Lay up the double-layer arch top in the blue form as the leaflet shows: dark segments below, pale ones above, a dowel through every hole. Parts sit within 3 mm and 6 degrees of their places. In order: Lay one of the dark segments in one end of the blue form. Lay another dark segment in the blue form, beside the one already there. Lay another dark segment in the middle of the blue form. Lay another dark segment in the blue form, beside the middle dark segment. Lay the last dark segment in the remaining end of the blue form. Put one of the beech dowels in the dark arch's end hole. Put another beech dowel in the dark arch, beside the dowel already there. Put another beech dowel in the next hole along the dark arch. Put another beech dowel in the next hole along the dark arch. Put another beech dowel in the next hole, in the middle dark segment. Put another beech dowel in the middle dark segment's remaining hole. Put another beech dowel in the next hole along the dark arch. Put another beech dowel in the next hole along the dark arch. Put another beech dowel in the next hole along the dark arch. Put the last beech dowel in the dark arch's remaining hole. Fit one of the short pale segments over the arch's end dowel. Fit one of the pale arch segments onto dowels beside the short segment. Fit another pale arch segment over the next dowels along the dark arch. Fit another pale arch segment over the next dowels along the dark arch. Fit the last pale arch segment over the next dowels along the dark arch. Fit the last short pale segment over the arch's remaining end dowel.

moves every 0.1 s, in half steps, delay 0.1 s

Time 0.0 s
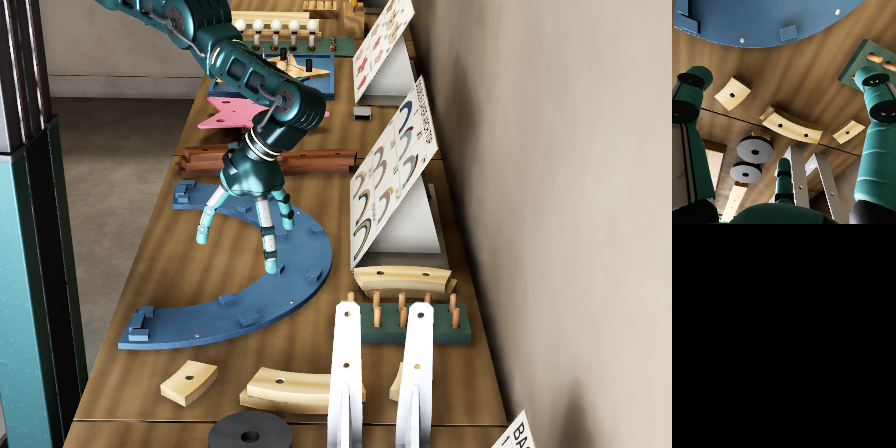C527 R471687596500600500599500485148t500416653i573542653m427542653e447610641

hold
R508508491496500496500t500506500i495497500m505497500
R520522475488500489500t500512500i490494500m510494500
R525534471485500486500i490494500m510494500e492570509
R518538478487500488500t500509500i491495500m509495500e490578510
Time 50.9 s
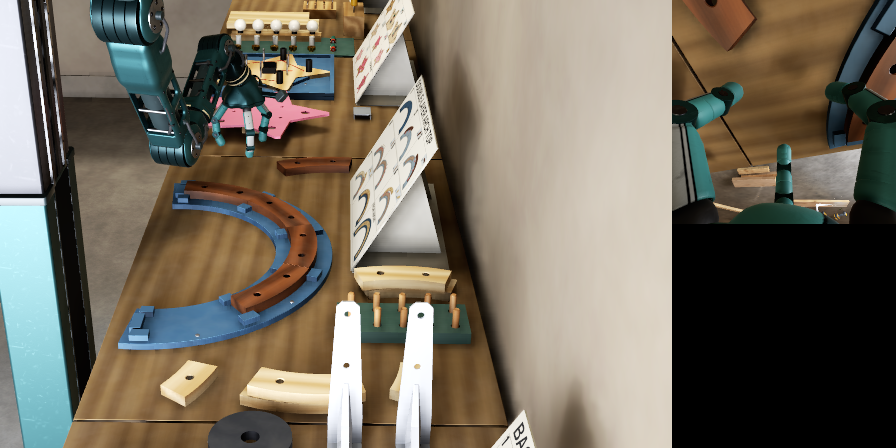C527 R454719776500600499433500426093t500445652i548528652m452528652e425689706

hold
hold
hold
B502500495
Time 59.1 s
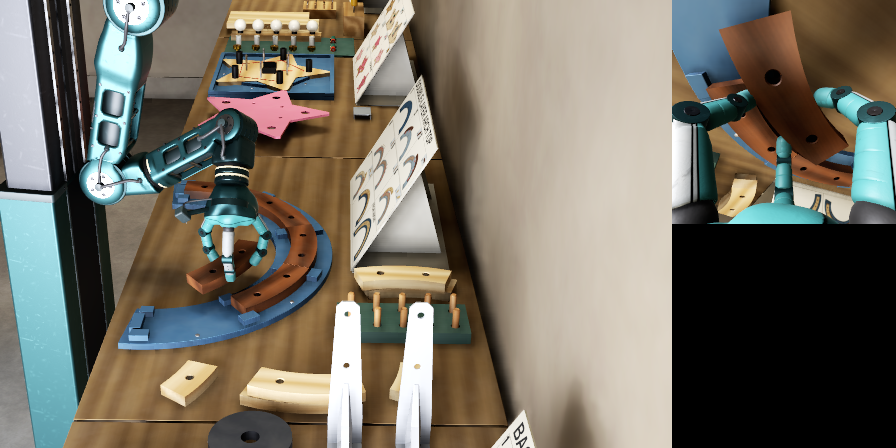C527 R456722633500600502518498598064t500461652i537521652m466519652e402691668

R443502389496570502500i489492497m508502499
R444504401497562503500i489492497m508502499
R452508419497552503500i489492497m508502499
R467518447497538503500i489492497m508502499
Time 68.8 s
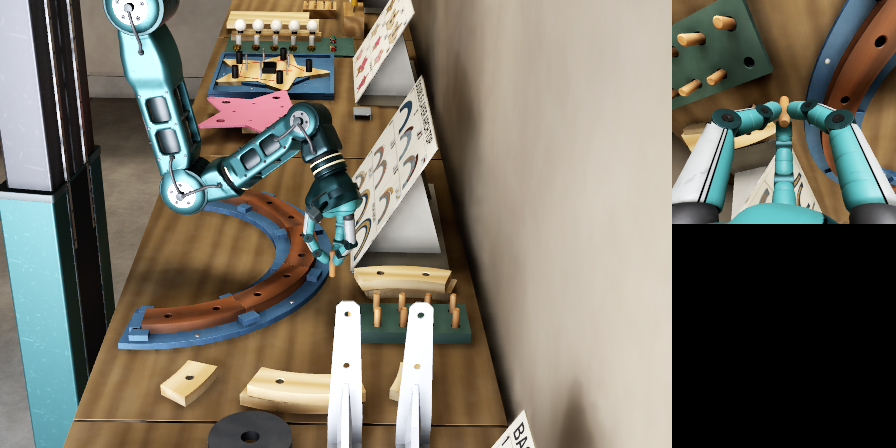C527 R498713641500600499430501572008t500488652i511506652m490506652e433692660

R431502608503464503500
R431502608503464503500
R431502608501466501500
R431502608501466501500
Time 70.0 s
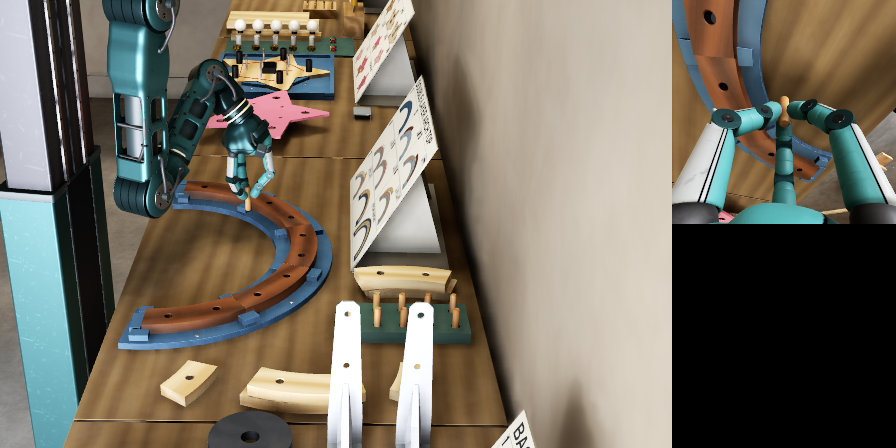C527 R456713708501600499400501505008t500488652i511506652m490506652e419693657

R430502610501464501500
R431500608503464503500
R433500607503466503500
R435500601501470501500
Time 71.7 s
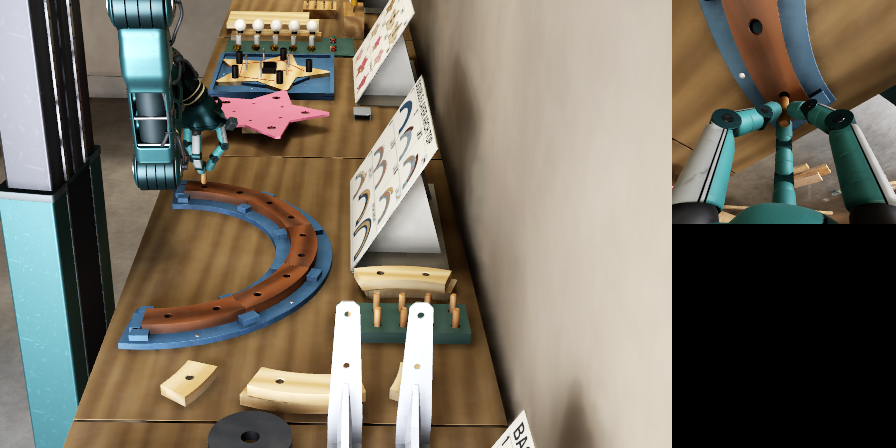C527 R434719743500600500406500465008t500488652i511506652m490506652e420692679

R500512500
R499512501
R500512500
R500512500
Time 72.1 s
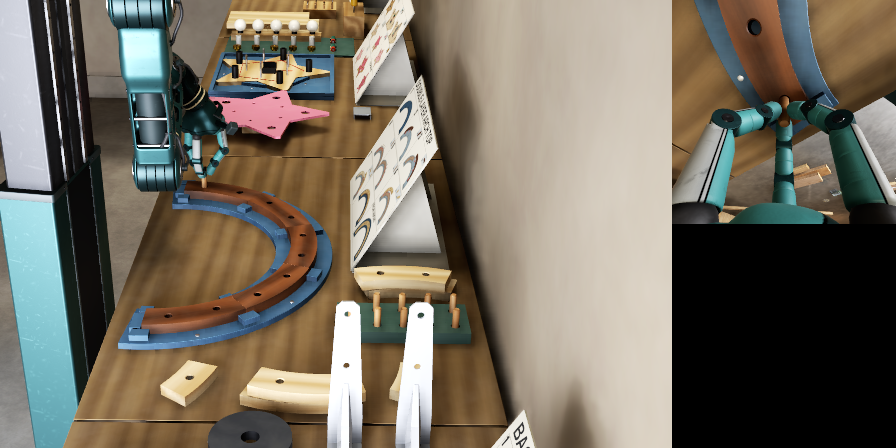C527 R434722743500600500406500465008t500488652i511506652m490506652e420692678

R500512500
R500512500
R500510500
R500510500
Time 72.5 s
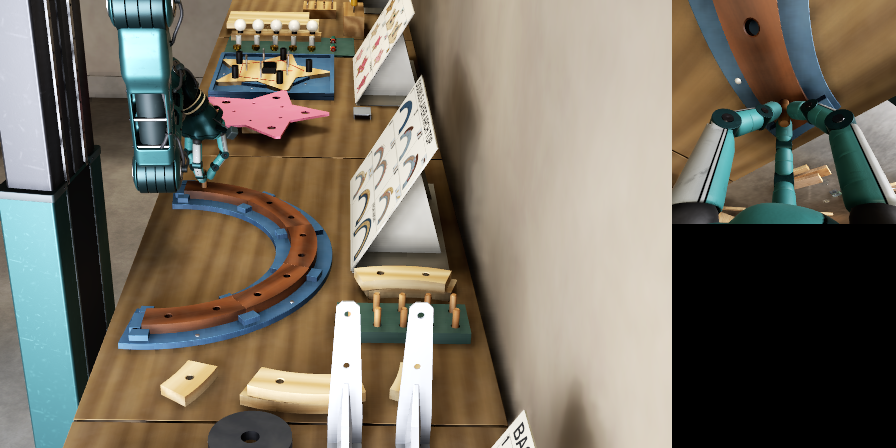C527 R434725743500600500406500465008t500488652i511506652m490506652e420692676

R500510500
hold
hold
Ri494496497m506497497
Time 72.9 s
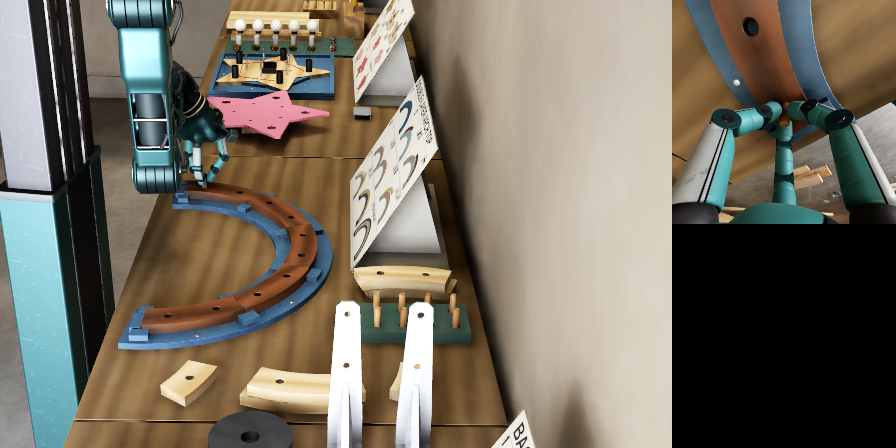C527 R434725743500600500406500465008t500488652i511506652m490506652e421692676

R500502500t500502499i497498499m503498499
Rt500499500i501500500m499500500
hold
R500498500t500498500i502501500m498501500
R500490500t500498500i502501500m498501500
R500470500t500496500i503502500m497502500
R503452494t500491500i508505500m492505500
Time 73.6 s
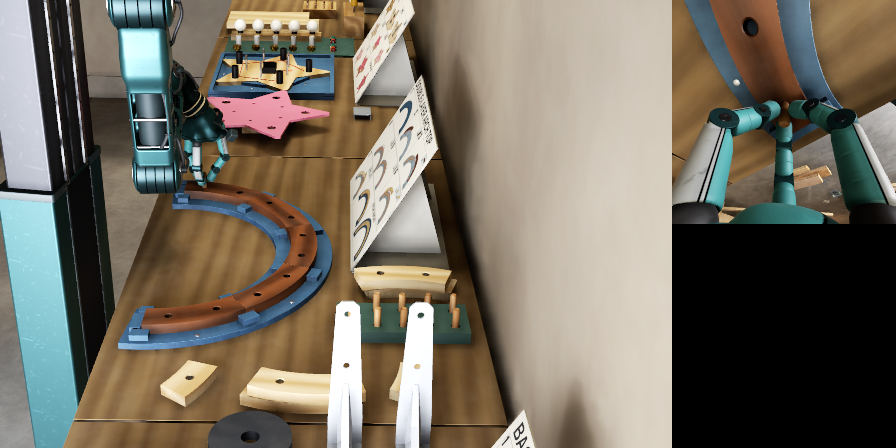C527 R434723743500600500406500465014t500485652i513508653m487507653e420692677

R516446471500508500500t500491500
R535454442500516500500m494504500
R552474412500524500500
R562490393499526499500
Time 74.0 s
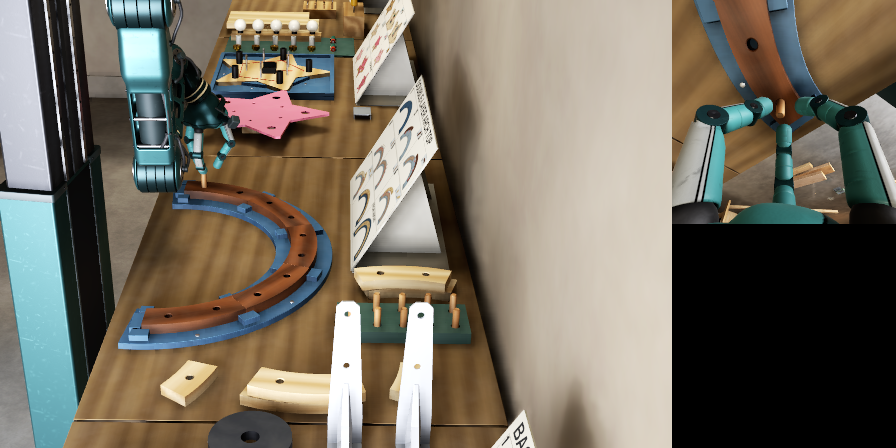C527 R438714736500600501404500472030t500476652i520512653m480512652e422693673

R568500386499528499500
R571502386499528499500
R573502387499528499500
R573500390499528499500
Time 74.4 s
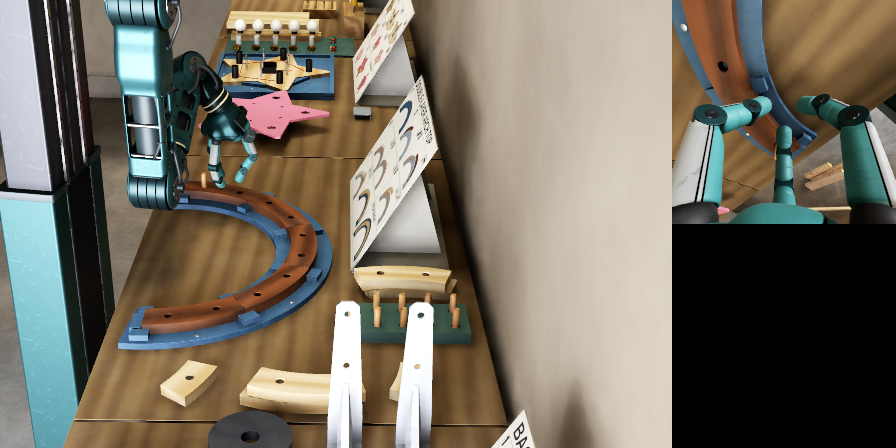C527 R452714712500600501400500492032t500476652i521512653m479512653e419693656

R573500390499528499500
R573502387499528499500
R570502385499528499500
R570502385499528499500
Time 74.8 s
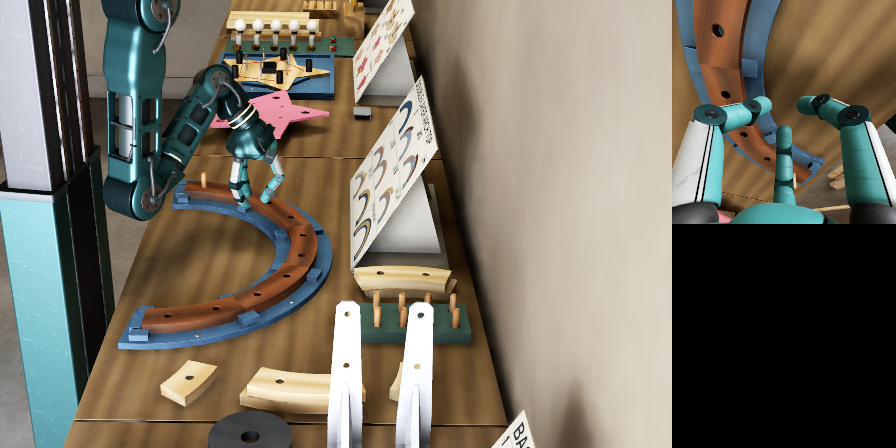C527 R469714686499600501401499515032t500476652i521512653m479512653e410692652

R568500386499528499500
R567500385499528499500
R568500383497528497500
R568502380497528497500
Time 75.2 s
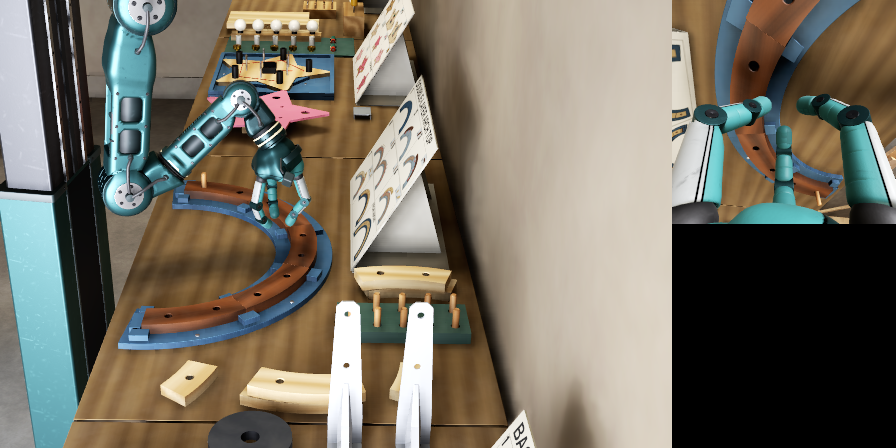C527 R480714665499600501405499532032t500476652i521512653m479512653e412693660

R568502380497528497500
R565500380499528499500
R565500380497526500500
R565500380497528500500
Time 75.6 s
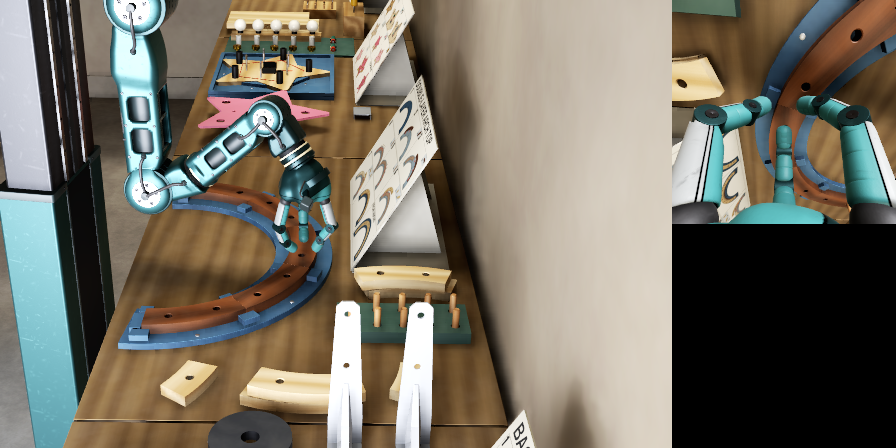C527 R495714638499600501414499552032t500476652i521512653m479512653e427693660

R566500383497528500500
R561500388499526499500
R555504401499522499500
R543510419499520499500
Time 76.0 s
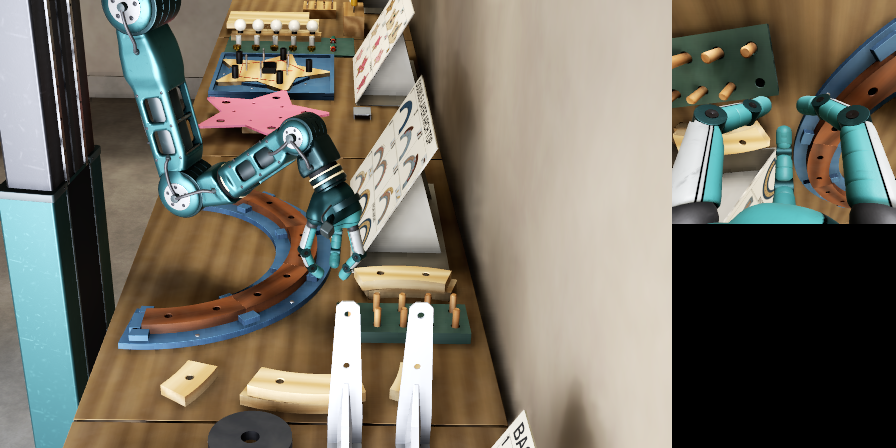C527 R506714618499600501424499565032t500476652i521512653m479512653e443690651

R531520447497514497500
R516528471497510497500
R507522490
hold
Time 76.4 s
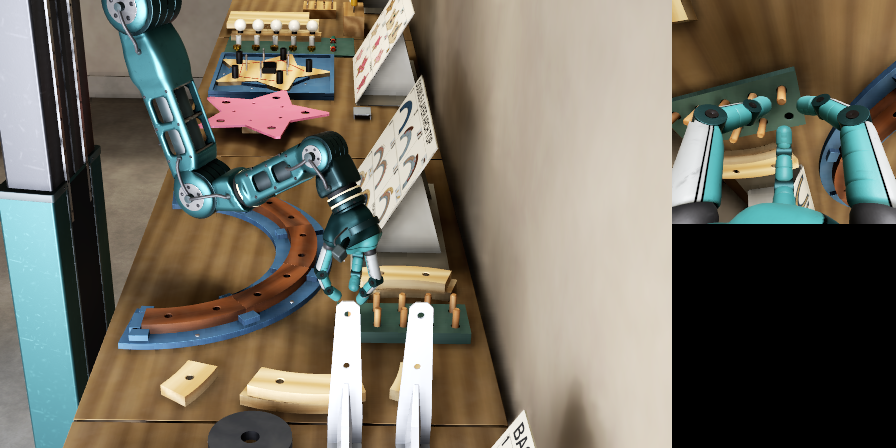C527 R511719608500600501431500572032t500476652i521512653m479512653e446689648

hold
hold
R501516501499500501500t500505500i495497500m504497500
R501532501
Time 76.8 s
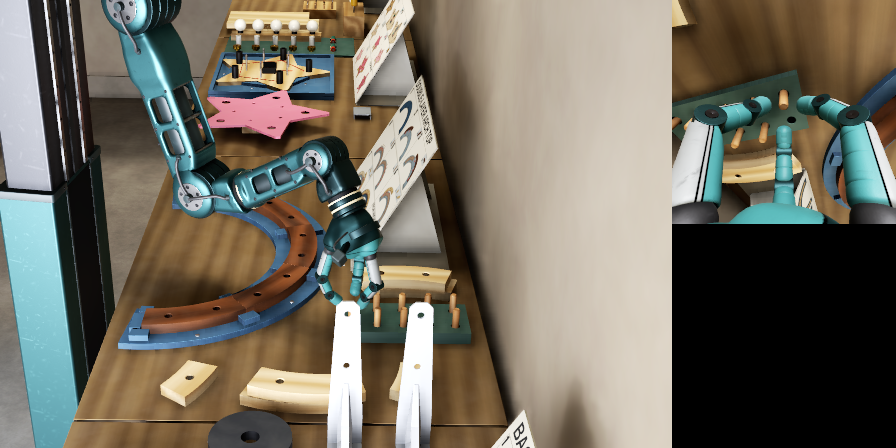C527 R511720608500600500431500572030t500477652i520512653m480512653e445689649

R501536501t500505500m505497500
R501528501t500505500i495497500m505497500
R501520501t500505500i495497500m505497500
R500514500t500505500i495497500m505497500
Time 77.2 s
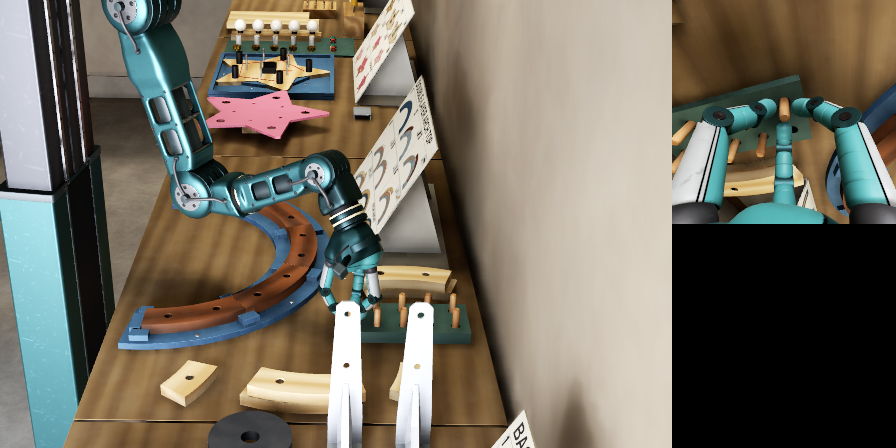C527 R511726608499600500431500572016t500484652i514508653m486508653e444689650

Rt500505500i495497500m505497500
Rt500505500i495497500m505497500
R500500500t500503500i497498500m503498500
Rt500503498i495497497m505497497
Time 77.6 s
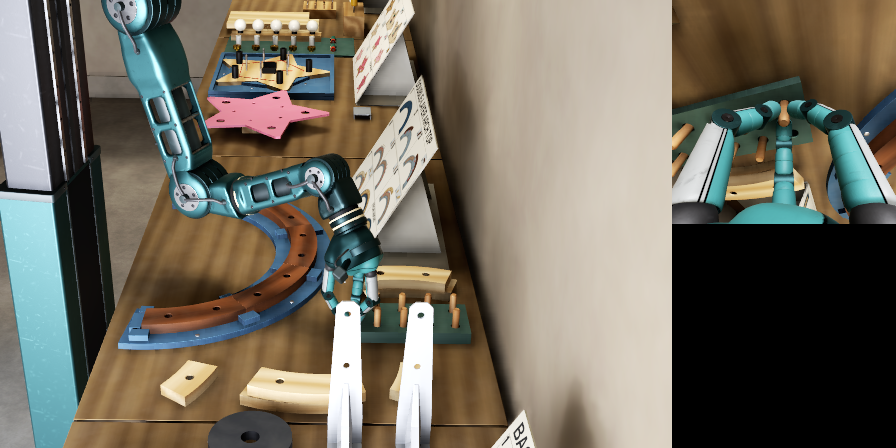C527 R511727608500600500431500572009t500487653i511506654m489506654e444689650

Rt500505496i492495494m508495494
hold
R500496500i493496496m507496496
R500476500t500505498
R499452504500498500500
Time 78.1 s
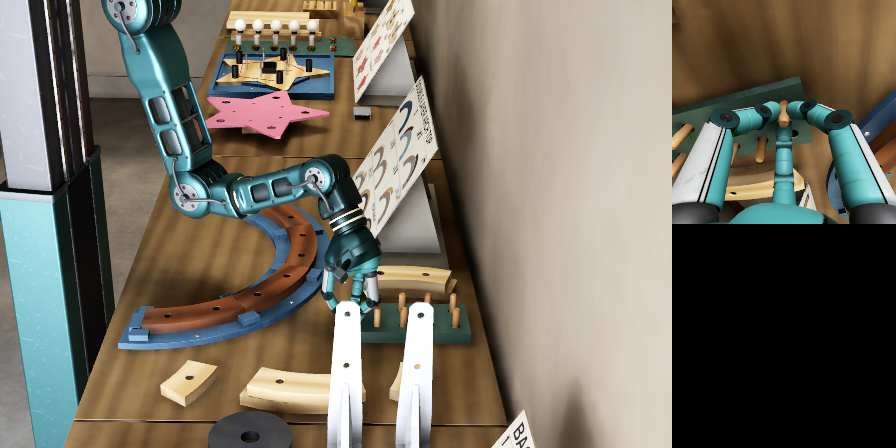C527 R511725608500600500431500572008t500487652i510506652m490506652e444689650

R490438526500490500500
R476438555500482500500
R460460586500476500500
R450482609501474501500
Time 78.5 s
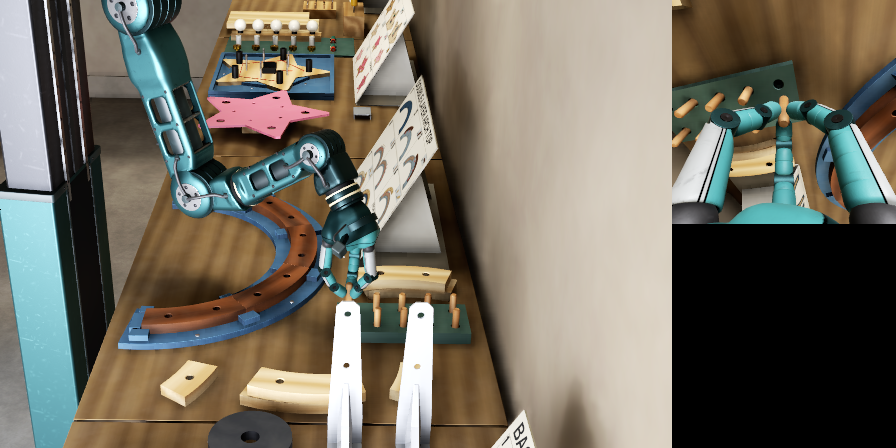C527 R508715615500600499425501566008t500488652i510506652m489506652e441690653

R445496621501472501500
R443500622501470501500
R443502622501470501500
R445502621501470501500
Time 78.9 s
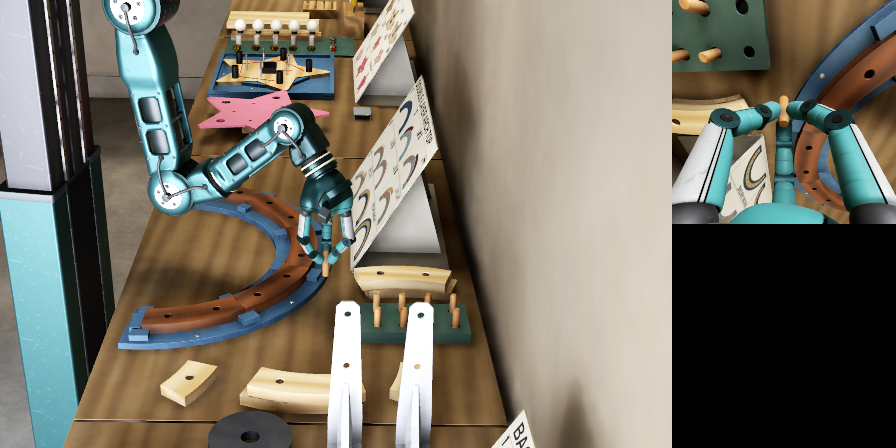C527 R496713643500600499412501547008t500488652i510506652m489506652e426693661

R445502621501472501500
R443502622503472503500
R445500623504470501500
R445500623503470500500
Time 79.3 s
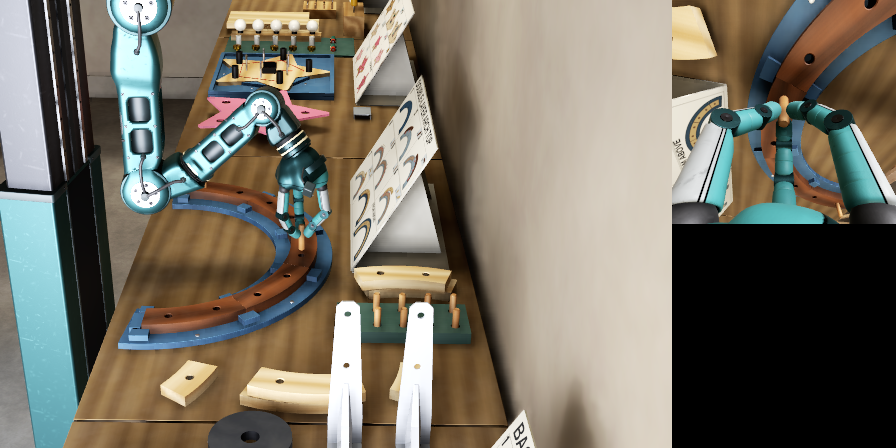C527 R484713668500600499404500528008t500488652i510506652m489506652e415693660

R446502622501472501500
R443502622501472501500
R445502623503470503500
R445502623503470503500
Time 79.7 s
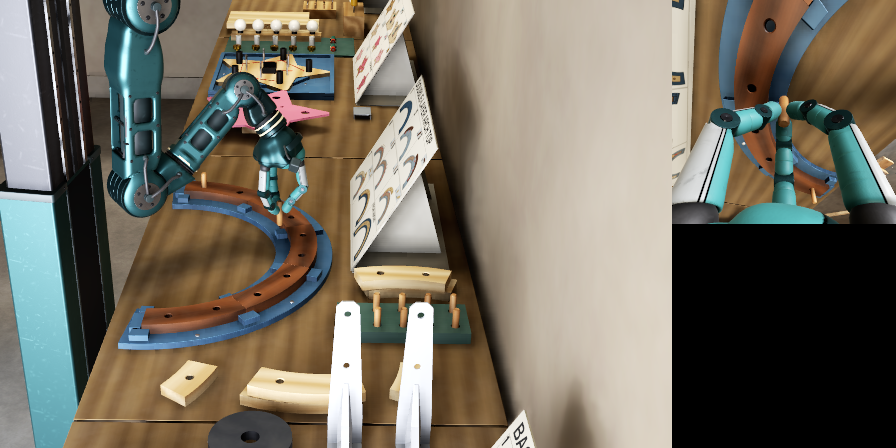C527 R475713689501600499401501510008t500488652i510506652m489506652e416693657

R445502623501470501500
R445500623501470501500
R446500619503472503500
R447502615503474503500
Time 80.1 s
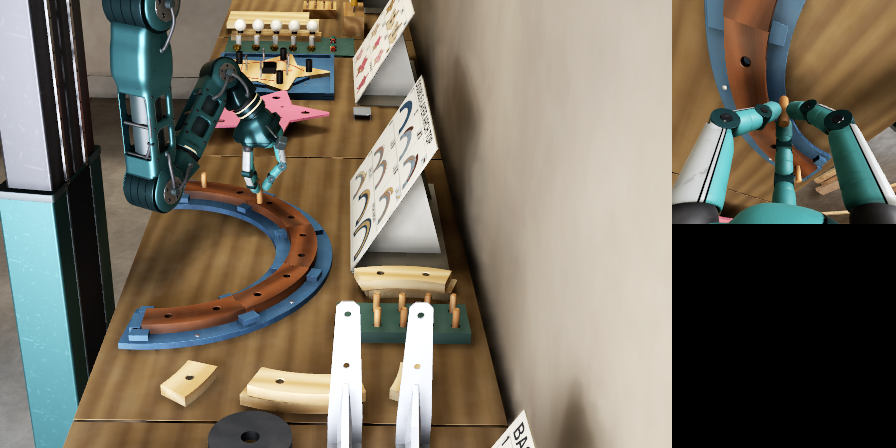C527 R463713714500600499401500489008t500488652i510506652m489506652e423693666

R454504602501476501500
R462508585503480500500
R474518557503486500500
R484528532501490501500
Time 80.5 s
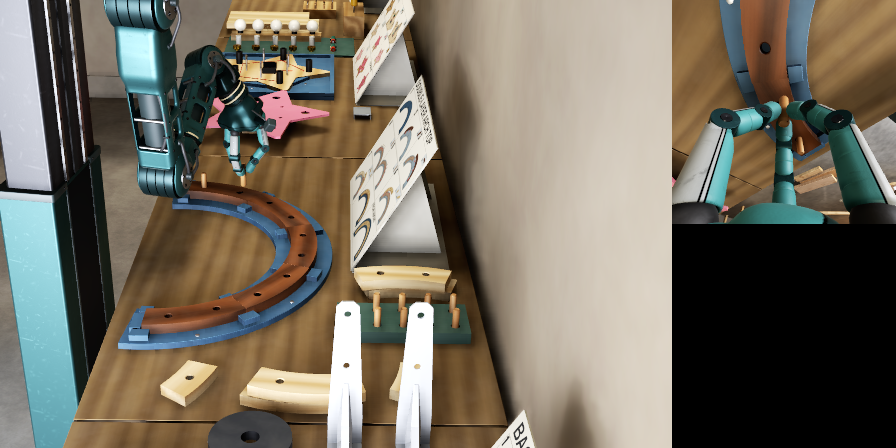C527 R455715734500600499404500473008t500488652i510506652m489506652e424692675

R495520511
R500508503
hold
hold
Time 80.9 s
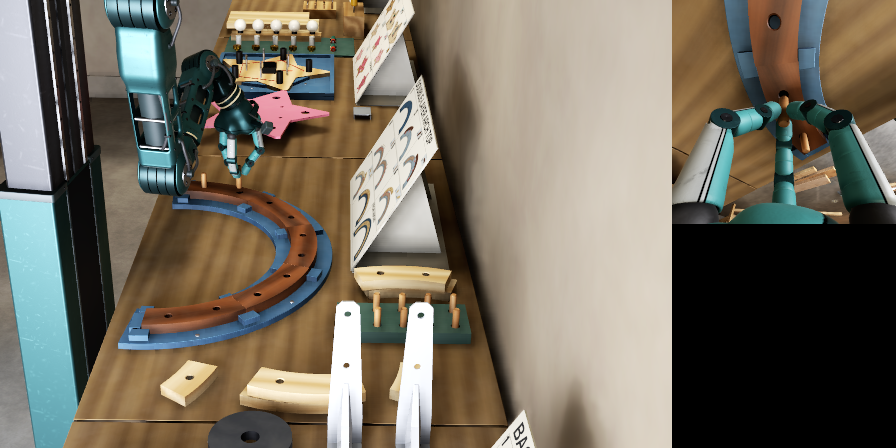C527 R454718736500600500404500471008t500488652i510506652m489506652e424692675

hold
R500504500
R500508500
R500512500
R501512501
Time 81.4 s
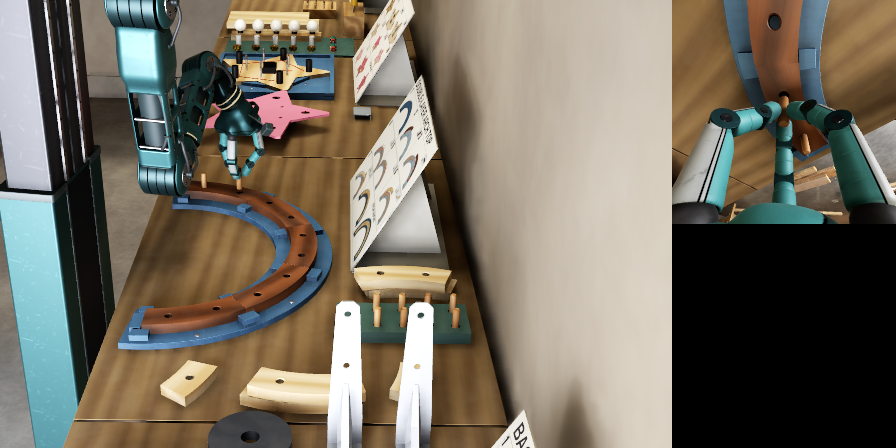C527 R454719736500600500404500471008t500488652i510506652m489506652e424692674

R500512500
R500510500
R500512500
R500512500
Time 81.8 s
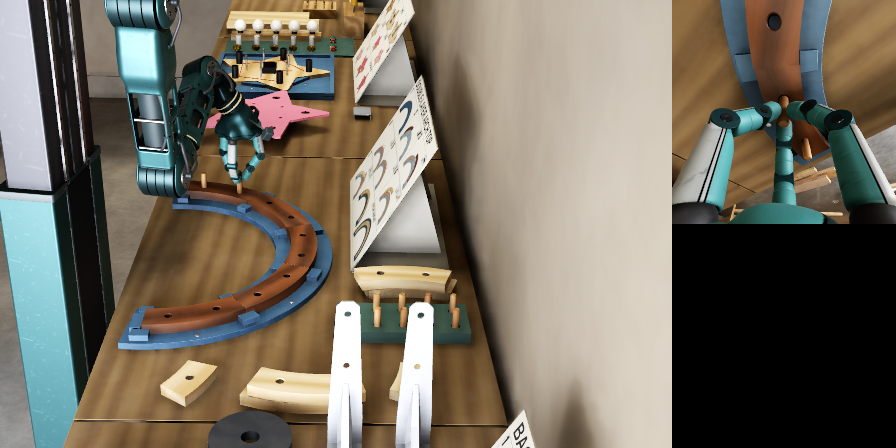C527 R454721737500600500404500471008t500488652i510506652m489506652e424692673

R500512500
R500512500
R500512500
R500510500
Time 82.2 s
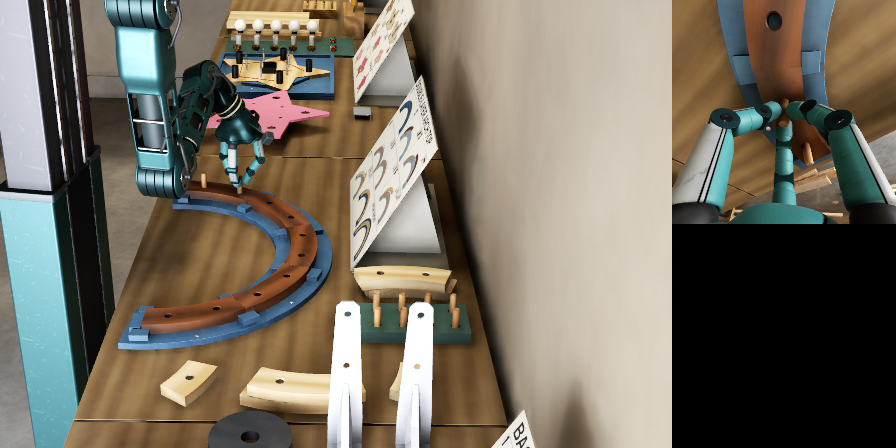C527 R454724737500600500404500471008t500488652i510506652m489506652e424693672

R500508500
hold
R500502500
hold
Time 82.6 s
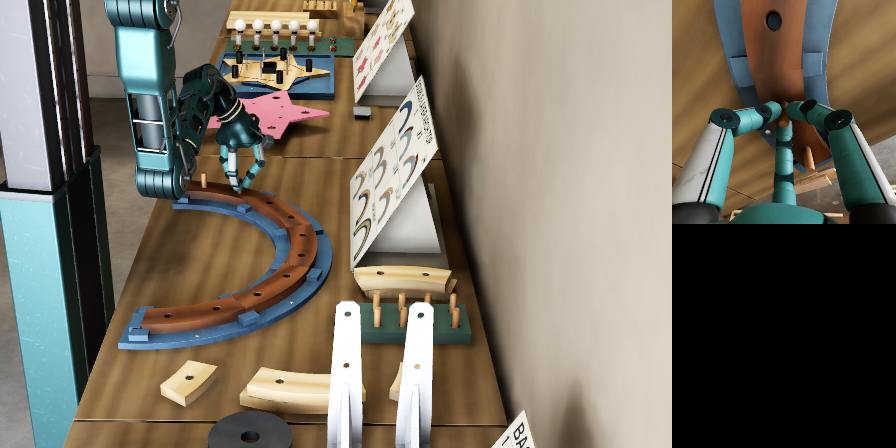C527 R454725736500600500404500471008t500488652i510506652m490506652e424693672

hold
R500502500t500503499i496497498m504497498
R500504500t500501500i499499500m501499500
Rt500499500i501500500m499500500
R500502500t500498500i501501500m499501500
R500496500t500498499i502501499m498501499
R500488500t500497500i502501500m498501500
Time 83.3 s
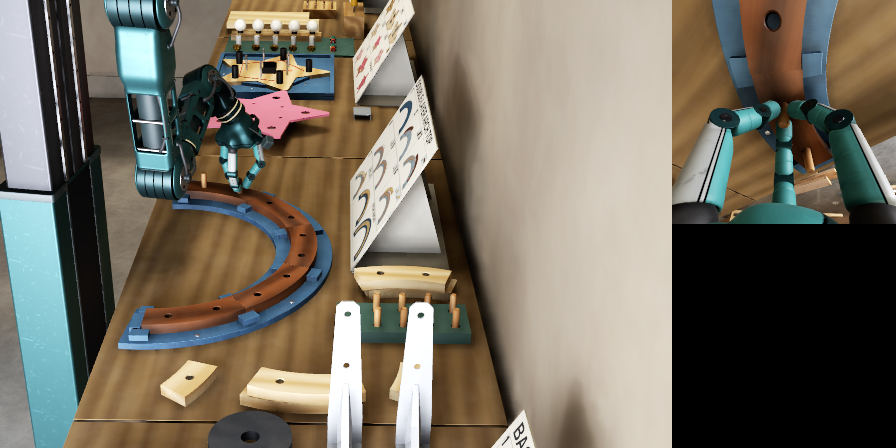C527 R454726736500600500404500471012t500485652i512507653m488507652e423693672

R500470500t500493500i507504500m494504500
R504454496t500491500i509505500m491505500
R515448475500506500500t500493500
R531454449500516500500
